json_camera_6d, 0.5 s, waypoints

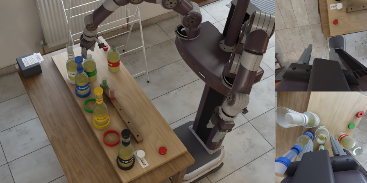R -272 -214 1775, -19 56 81, 50 -65 57, 60. L 316 171 1357, -24 64 73, -17 -77 62, 60. Base. Camera 1478, 4 -64 -77
{"right": {"position": [-0.272, -0.214, 1.775], "rotation": [-0.844, -0.513, 0.155, 0.501, -0.652, 0.570], "gripper": 0.060}, "left": {"position": [0.316, 0.171, 1.357], "rotation": [-0.956, -0.020, -0.293, -0.174, -0.766, 0.618], "gripper": 0.060}, "base": [0.000, 0.000, 0.000]}

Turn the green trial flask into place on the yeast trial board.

{"right": {"position": [-0.274, -0.189, 1.807], "rotation": [-0.849, -0.507, 0.150, 0.493, -0.655, 0.572], "gripper": 0.060}, "left": {"position": [0.316, 0.171, 1.357], "rotation": [-0.956, -0.020, -0.293, -0.174, -0.766, 0.618], "gripper": 0.060}, "base": [0.000, 0.000, 0.000]}
